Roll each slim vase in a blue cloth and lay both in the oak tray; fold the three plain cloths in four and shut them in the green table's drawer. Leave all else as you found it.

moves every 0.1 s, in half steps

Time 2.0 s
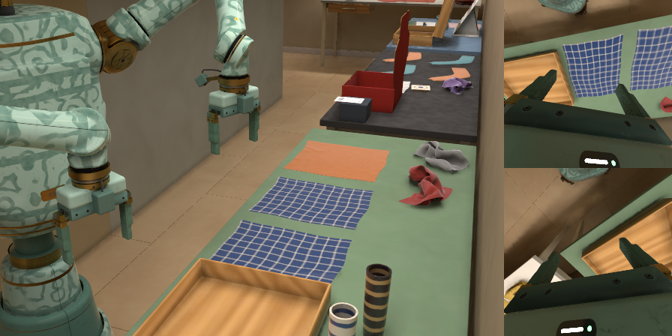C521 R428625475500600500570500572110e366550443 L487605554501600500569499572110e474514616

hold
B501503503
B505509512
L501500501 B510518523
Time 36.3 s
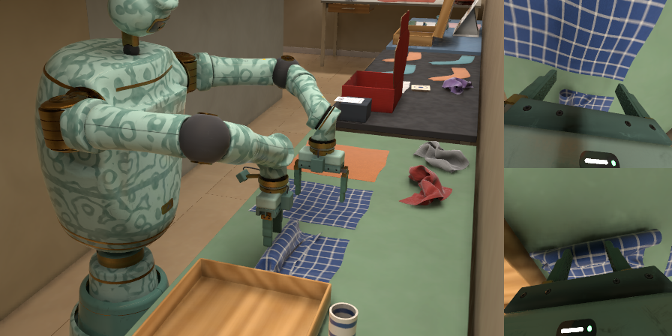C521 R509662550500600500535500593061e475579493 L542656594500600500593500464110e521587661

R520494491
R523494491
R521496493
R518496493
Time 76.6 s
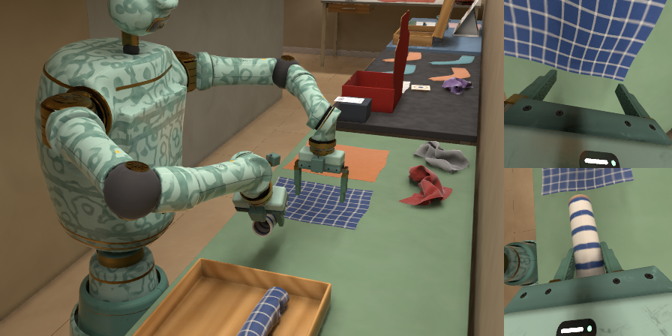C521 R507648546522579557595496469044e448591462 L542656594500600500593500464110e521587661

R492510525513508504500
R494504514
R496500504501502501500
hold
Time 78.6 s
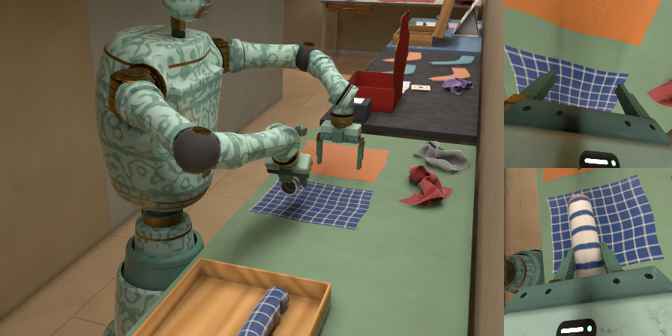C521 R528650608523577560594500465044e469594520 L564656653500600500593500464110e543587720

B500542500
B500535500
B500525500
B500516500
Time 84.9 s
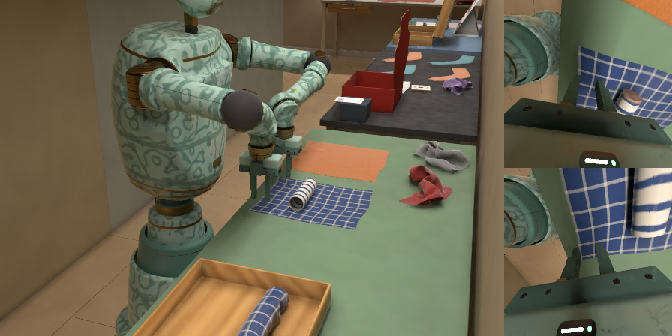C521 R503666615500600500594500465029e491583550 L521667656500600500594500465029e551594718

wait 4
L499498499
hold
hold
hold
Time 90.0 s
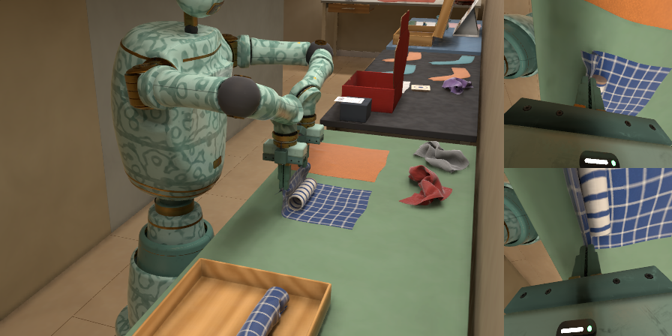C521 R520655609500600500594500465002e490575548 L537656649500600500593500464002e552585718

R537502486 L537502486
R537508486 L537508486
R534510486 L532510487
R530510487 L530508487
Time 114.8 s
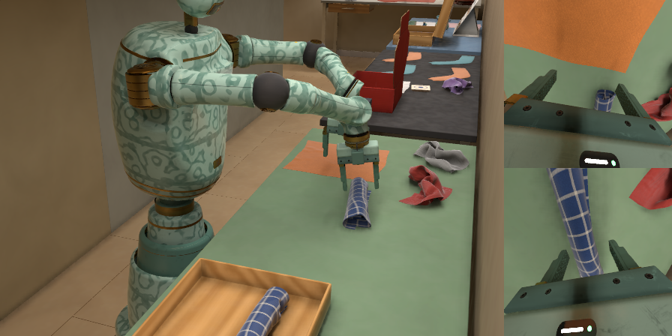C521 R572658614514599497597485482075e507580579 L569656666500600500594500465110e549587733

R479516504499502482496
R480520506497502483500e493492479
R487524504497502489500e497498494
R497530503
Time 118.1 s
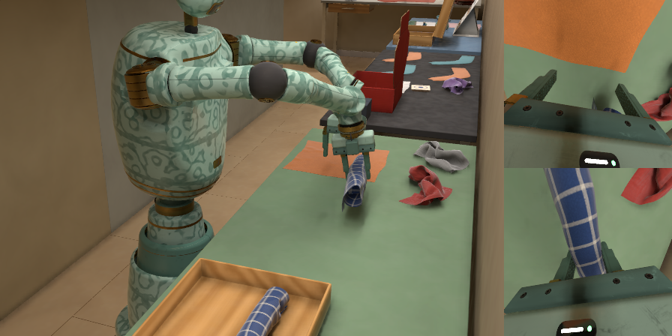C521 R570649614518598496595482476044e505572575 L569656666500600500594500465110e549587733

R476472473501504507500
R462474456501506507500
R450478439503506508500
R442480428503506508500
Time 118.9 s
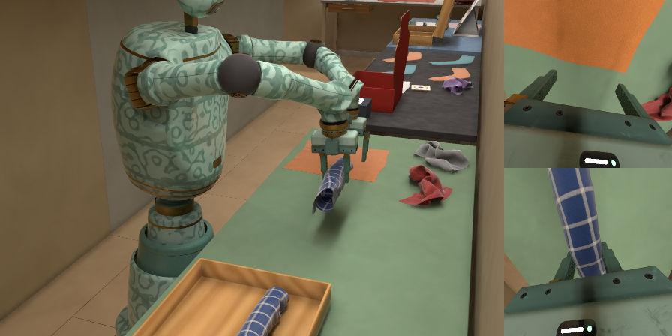C521 R549641587508600499595492469044e488563549 L569656666500600500594500465110e549587733

R439494417
R443498421500502506500
R446498421
R446500421500502503500
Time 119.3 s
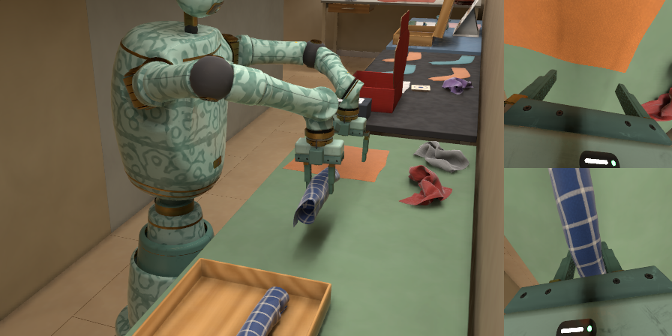C521 R537641569504600499594496467044e474563537 L569656666500600500594500465110e549587733

R447498420500502503500
R446498418
R446498415e426516463
R445500414500502503500e426520469
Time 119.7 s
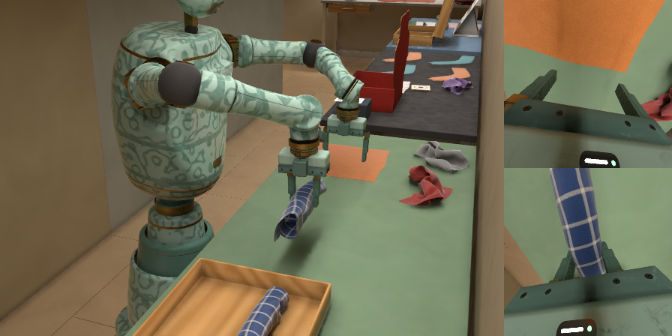C521 R526641552503600500594497467044e459564529 L569656666500600500594500465110e549587733

R443500412e429524472
R446498412e431524476
R446498415500500503500e435522483
R446498412e439526490
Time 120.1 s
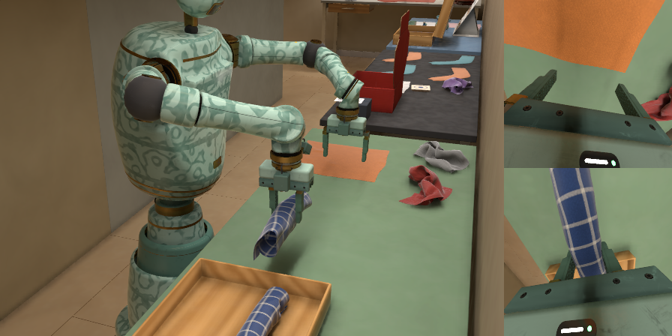C521 R515641533502600500594498466044e443569524 L569656666500600500594500465110e549587733

R447500414500502503500e446522492
R449500415e450518496
R452498421
R453500422499500501500
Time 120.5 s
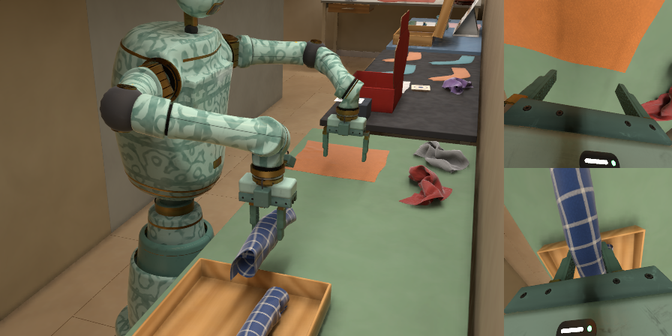C521 R504641515501600501594499465044e432574522 L569656666500600500594500465110e549587733

R456500422
R459500425499500501500
R460500429
R463500435499502501500
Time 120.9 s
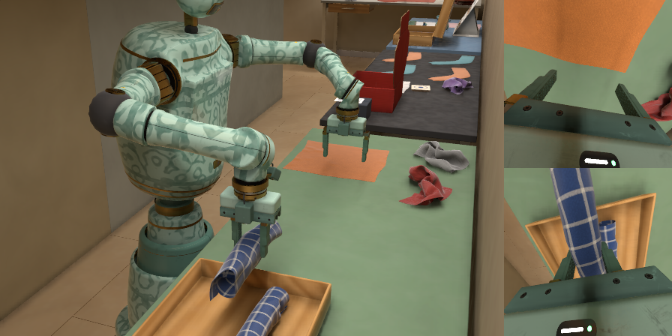C521 R495642498501600501594500465044e427576522 L569656666500600500594500465110e549587733

R469500441
R472502444499500501500
R474512446
R477524449
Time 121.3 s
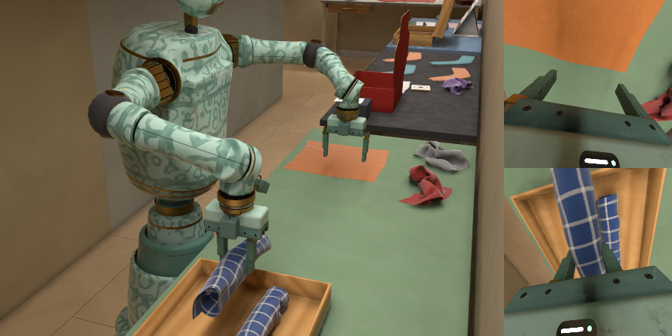C521 R489643486500600501594500465044e428577522 L569656666500600500594500465110e549587733

R477534452
R479540456
R482538465
R487530473
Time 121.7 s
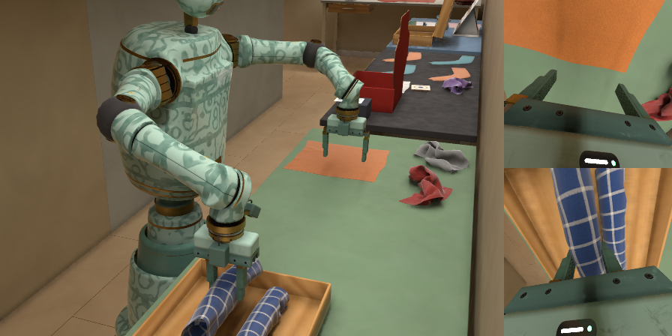C521 R485652477500600501594500465044e432579522 L569656666500600500594500465110e549587733

R493514484
hold
hold
hold
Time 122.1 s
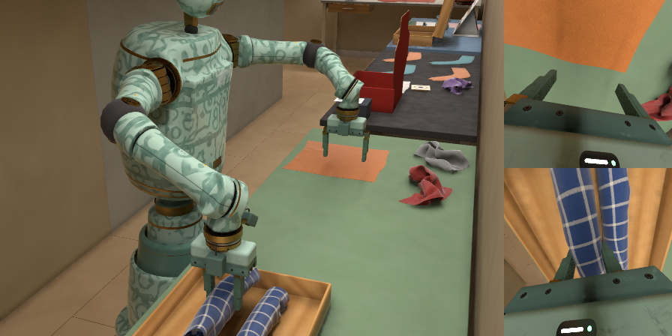C521 R484654474500600500594500465044e433580522 L569656666500600500594500465110e549587733

hold
R494506506
R490514510
R487518510
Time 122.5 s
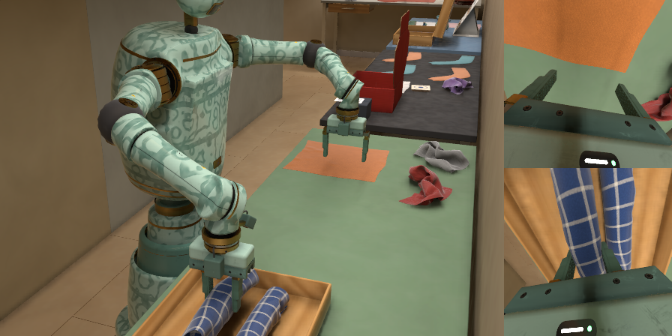C521 R483656476500600500594500465044e432580522 L569656666500600500594500465110e549587733

R486518509
R482518510
R479518510
R476518510
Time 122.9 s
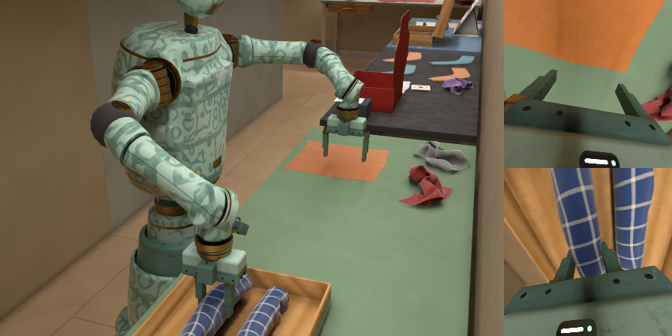C521 R479661477500600500594500465044e428582522 L569656666500600500594500465110e549587733

R475518511
R473516510
R476514510
R479512510
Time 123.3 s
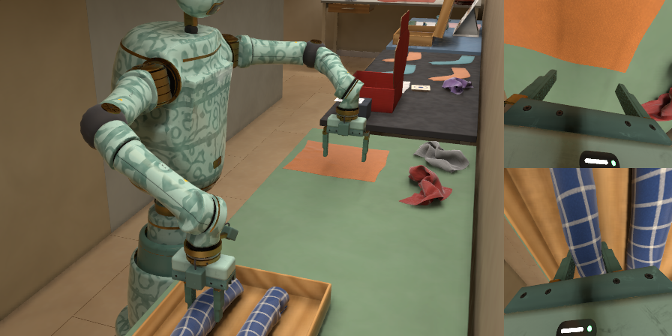C521 R474665479500600500594500465044e423583523 L569656666500600500594500465110e549587733

R480510509
R482510507
R483510506
R486508506
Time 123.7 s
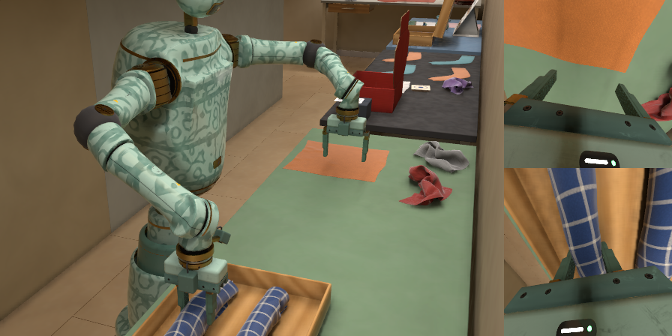C521 R470667481500600500594500465044e419584523 L569656666500600500594500465110e549587733

R489504506
R493502504
hold
hold
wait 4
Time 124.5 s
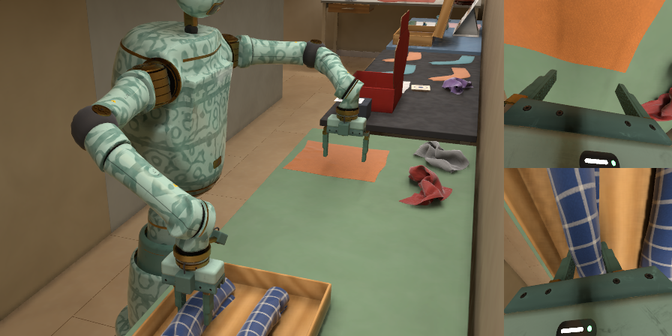C521 R469668481500600500594500465044e418584523 L569656666500600500594500465110e549587733

R500500500499500501510
R500500500499500501505
hold
hold
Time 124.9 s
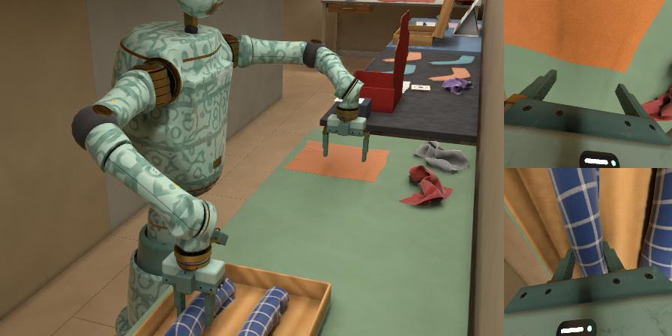C521 R469668481499600500594501465049e418584523 L569656666500600500594500465110e549587733

hold
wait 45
R497500500500500500506
hold
R499500501500500500508
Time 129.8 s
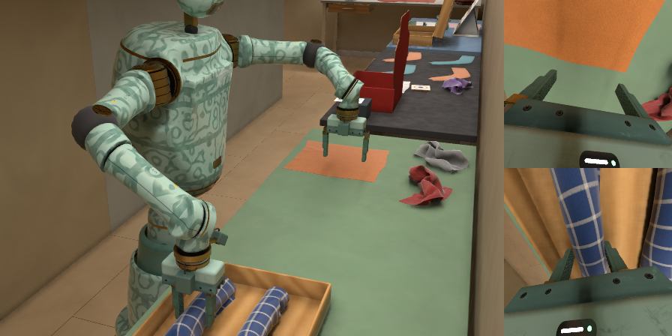C521 R469668481499600500594501465055e418584523 L569656666500600500594500465110e549587733

hold
R500498500
hold
hold
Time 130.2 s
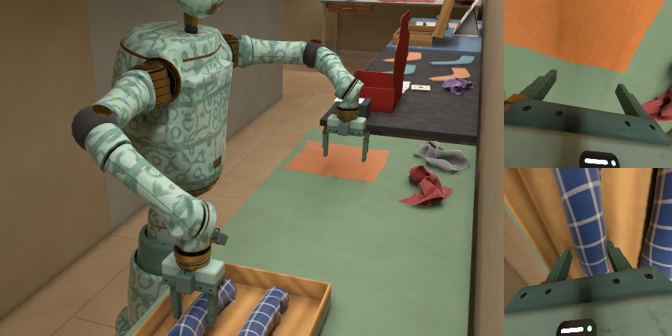C521 R469668481499600500594501465063e418584523 L569656666500600500594500465110e549587733

hold
hold
hold
hold
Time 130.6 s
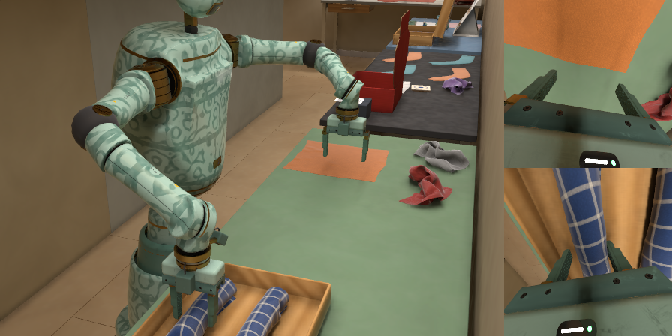C521 R469668481499600500594501465063e418584523 L569656666500600500594500465110e549587733

R499478501
R500458500
R500442500
R499438501
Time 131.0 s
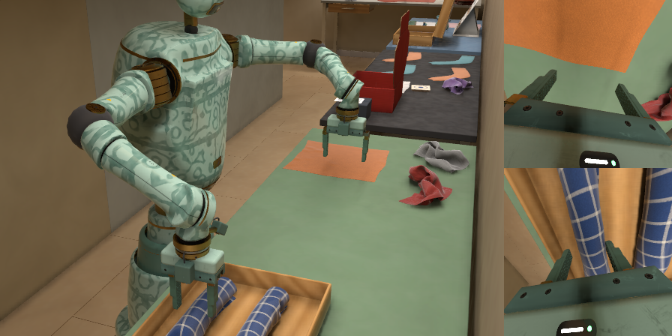C521 R469660481500600500594500465063e415583524 L569656666500600500594500465110e549587733

R500440503
R503448508500500500497 L499498501499500499496
R511454528 L496494501
R517458554500500500496 L490490501500500500493
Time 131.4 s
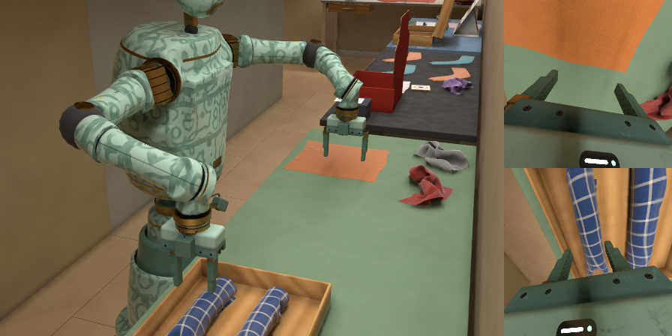C521 R470649484500600500594500465060e411583525 L569655666500600500594500465106e549587734

R526462579 L486484503
R533466595501500499497 L482482504501500499497
R536474600 L480482506
R534482599 L482484504500500500493
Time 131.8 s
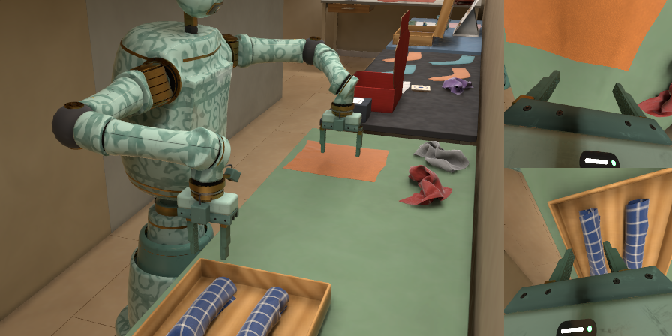C521 R476642502500600499594499465055e407583526 L566652666501600500594499465099e549585735

R531490596 L479484501
R530494595503500500495 L476486501501500501493
R530496595 L475486503
R533496597503500500497 L472486503500500500493
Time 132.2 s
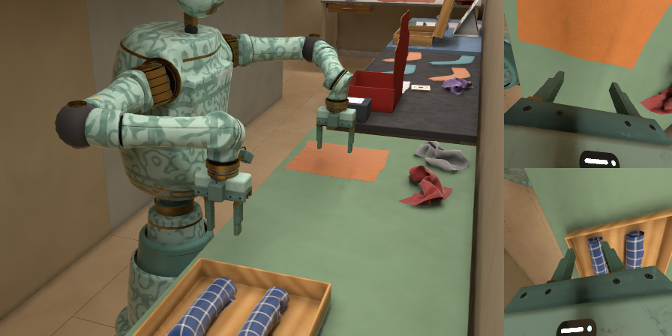C521 R483640522500600499594500465050e410582525 L561649667501600501594500465085e549583736

R534496602 L467486501
R534496607 L465484502500500500493
R533496606e562484489 L465484502
R533498606501500499495e571478491 L463486500499500501493
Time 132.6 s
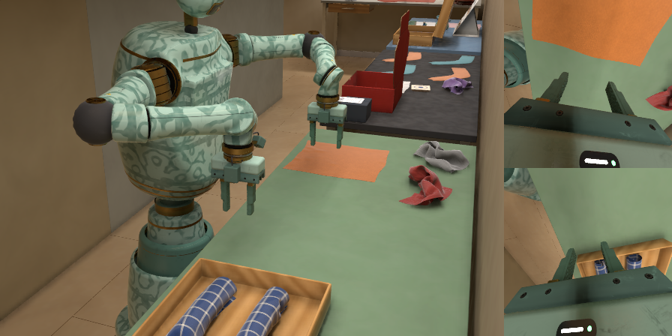C521 R490639544499600499594500465047e421580523 L554646667501600500594499465071e548580737

R536498606 L462486499
R536498606 L462486499500500500494
R533498603503500500500 L463486500
R530498600503500500495 L463486500501500501493
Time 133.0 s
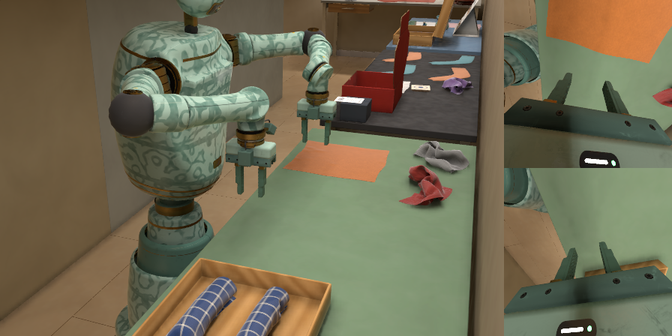C521 R497639566500600499594500465042e440576523 L546643666501600500594499465058e548578737

R530498598 L462488499
R530498592e596488525 L465490499500500500493
R529500585503500500500 L467490499
R527498581503500500495 L469488500500500500493
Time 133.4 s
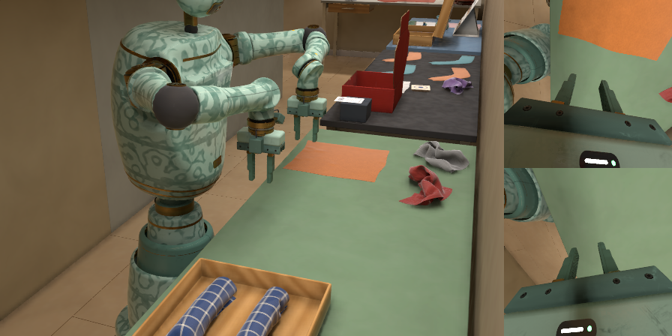C521 R503638585500600499594500465037e461574528 L538640666501600500594499465044e548575736

R523500573 L472490500
R520498565 L475492500499500501493
R517498554 L479494499
R511498542 L483494500
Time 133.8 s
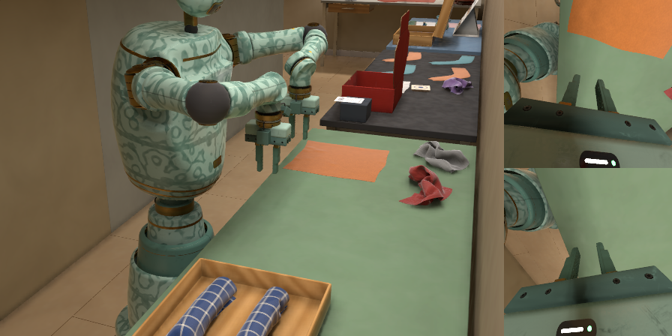C521 R507638599499600499594500465032e475574536 L533639665500600500594499465030e549574735

R507500524 L490496499
R503500508501500499497
hold
hold
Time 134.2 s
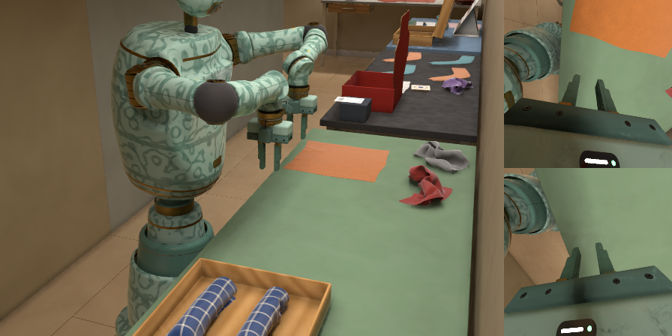C521 R508638602500600500594500465029e478575537 L532638665500600500594500465030e549573734

hold
hold
B500501500
L499498501 B500507500
B500517500
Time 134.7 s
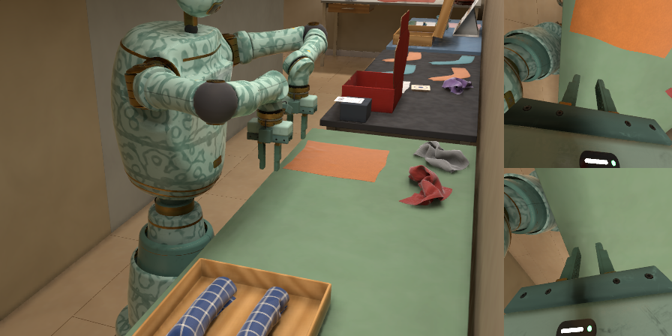C521 R509638603500600500594500465029e478575538 L532638666500600500594500465030e549573735

L501500504500500500500 B500526500
B501534500
B501541500
B501548500
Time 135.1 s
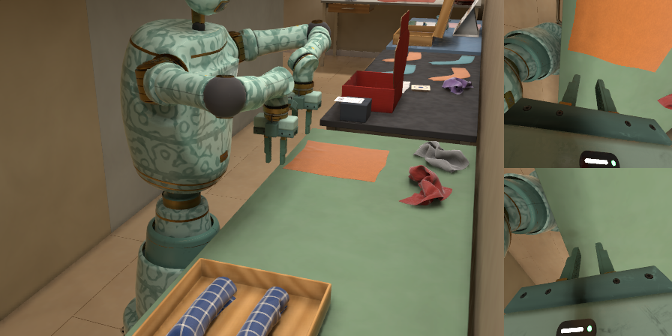C521 R514638616500600500594500465029e483575551 L537638679500600500594500465030e554573748

B501552500
B501556500
B500559500
B500561499
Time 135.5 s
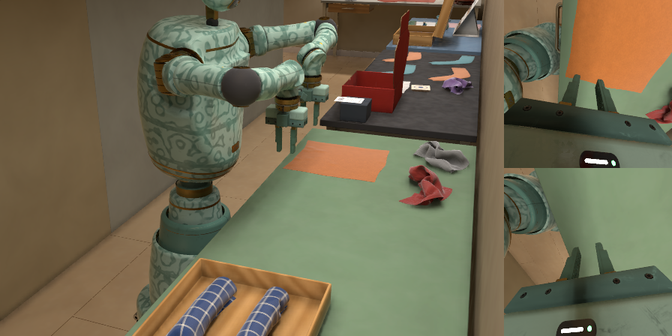C521 R522638638500600500594500465029e492575573 L546638701500600500594500465030e562573770

B501562499
B501560500
B501557500
B501553500
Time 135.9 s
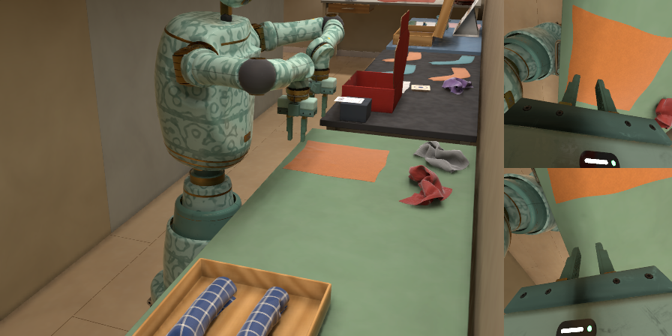C521 R531638663500600500594500465029e501575597 L555638725500600500594500465030e572573794

B501549500
B500542500
B500535500
B500527500
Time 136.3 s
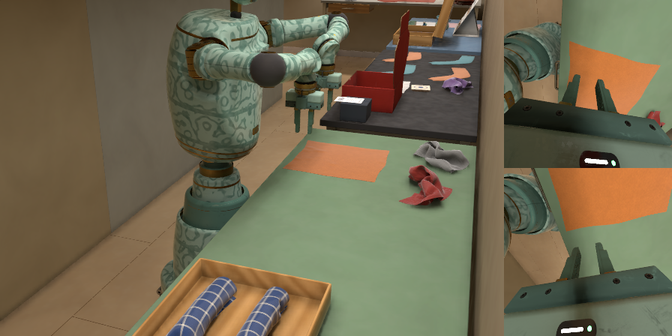C521 R538638680500600500593500465029e507575615 L562638743500600500594500465030e578573811

L497498497 B501518500
B500509500
hold
hold
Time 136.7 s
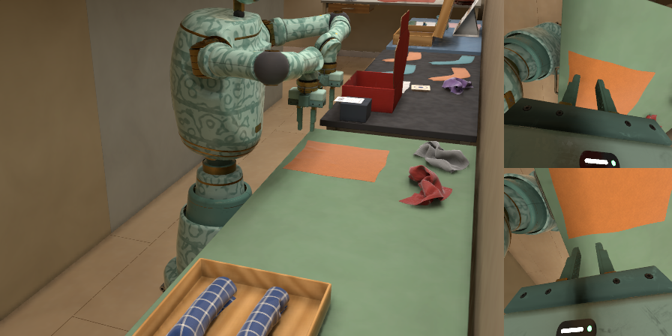C521 R540638684500600500593500465029e509575619 L563638747500600500594500465030e580573816

hold
hold
hold
hold
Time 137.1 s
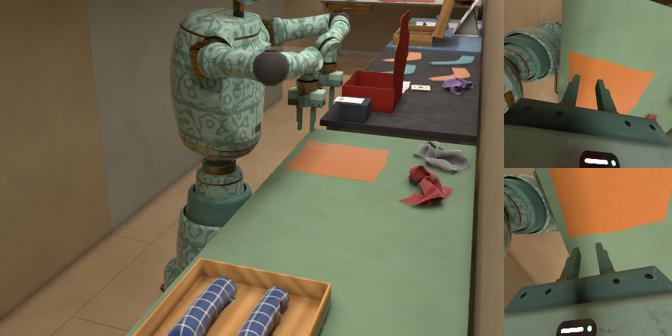C521 R540638684500600500594500465029e509575619 L563638747500600500594500465030e580573816

R501500499 L501500499
R518508490 L520508491
R540516480 L542516483
R556522472 L559522474
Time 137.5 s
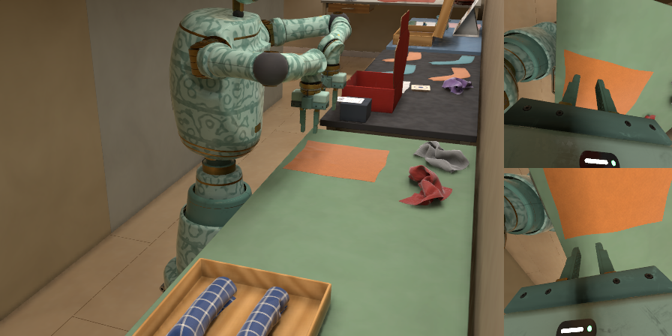C521 R544640682500600500593500464029e509575619 L568640746500600500594500465030e581575815

R566524467 L569526470
R571526463 L576528466
R575528462 L581530464
R578532462 L582532463
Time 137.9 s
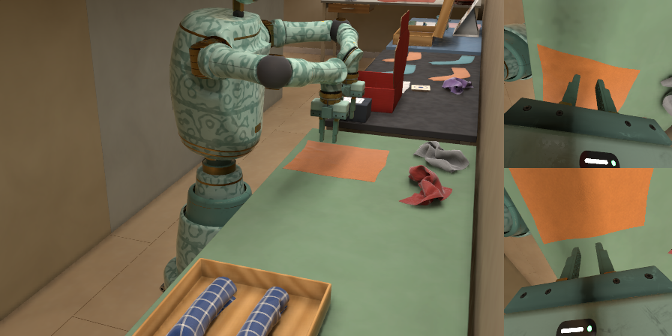C521 R559646675499600501593501464029e512578621 L584646739500600500594501465030e582580809

R578534462499498499500 L581532464
R573534466 L578534467
R566532470 L569534470
R555532476 L558534476
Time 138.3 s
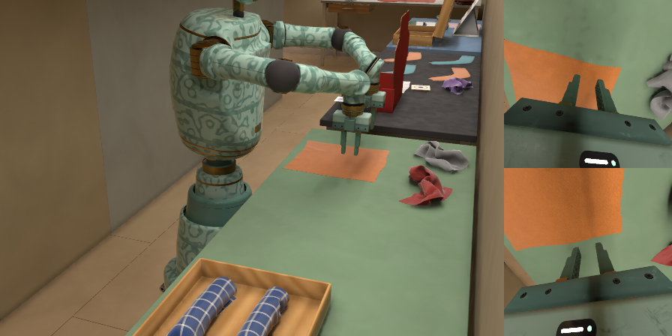C521 R575653668499600501594501465029e518582626 L600654732499600501594501465030e583587800

R548536480 L549534479
R544538484 L544536482
R540540486 L538538484
R531536489499500499500 L531536486
